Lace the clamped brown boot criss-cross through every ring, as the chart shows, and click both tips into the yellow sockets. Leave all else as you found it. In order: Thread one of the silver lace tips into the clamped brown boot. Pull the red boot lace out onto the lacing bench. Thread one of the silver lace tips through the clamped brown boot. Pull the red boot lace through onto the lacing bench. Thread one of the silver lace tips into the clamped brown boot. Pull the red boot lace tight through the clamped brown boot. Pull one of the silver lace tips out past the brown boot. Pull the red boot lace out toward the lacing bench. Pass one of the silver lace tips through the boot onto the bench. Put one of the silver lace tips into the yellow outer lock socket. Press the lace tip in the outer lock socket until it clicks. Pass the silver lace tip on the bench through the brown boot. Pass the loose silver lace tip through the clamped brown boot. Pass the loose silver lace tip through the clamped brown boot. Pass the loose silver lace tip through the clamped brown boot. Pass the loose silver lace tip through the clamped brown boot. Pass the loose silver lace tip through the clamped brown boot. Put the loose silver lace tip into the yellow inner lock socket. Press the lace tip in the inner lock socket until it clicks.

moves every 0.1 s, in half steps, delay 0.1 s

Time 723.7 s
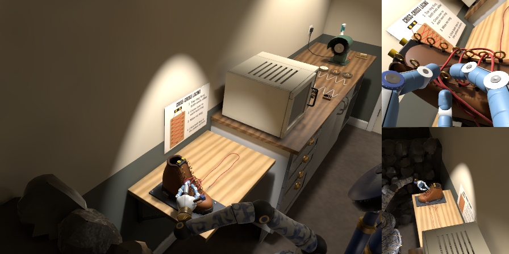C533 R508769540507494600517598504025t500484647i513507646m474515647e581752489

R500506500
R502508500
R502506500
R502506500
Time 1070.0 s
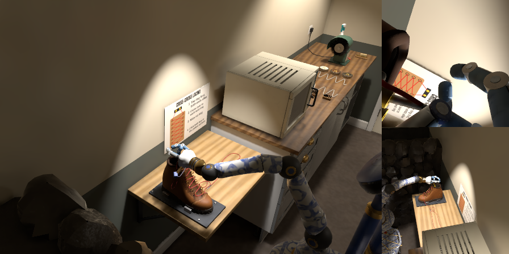C533 R486739566431511571493401509032t500541569i513508647m487508647e608717519

R493522514
R493522514
R493522514
hold
Rt500499505
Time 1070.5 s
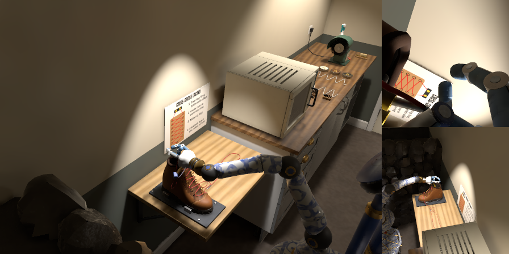C533 R485740567431511571493401509033t500542566i513508647m487508647e608717519

R495522514t500499505
hold
hold
R495514514
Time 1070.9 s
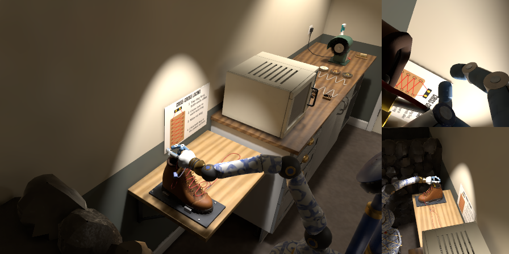C533 R485740567431511571493401509033t500543563i513508647m487508647e608717519

R495506514t500499505
R494500512t500499504
R495494514
R494486512
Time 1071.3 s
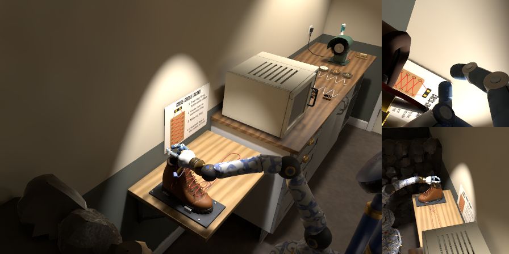C533 R485739567431511571493401508033t500542565i513508647m487508647e608717519

R496480507
R499472502
R503466497
R512470489
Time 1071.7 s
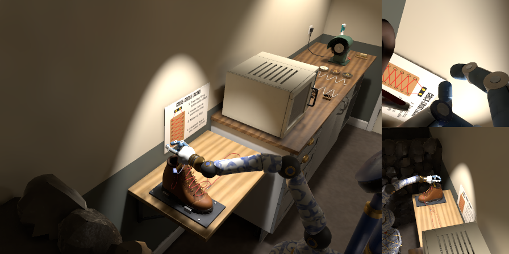C533 R485735568431510571494400507032t500542568i513508647m487508647e608717519

R519478477
R531486466
R537492463
R540494460
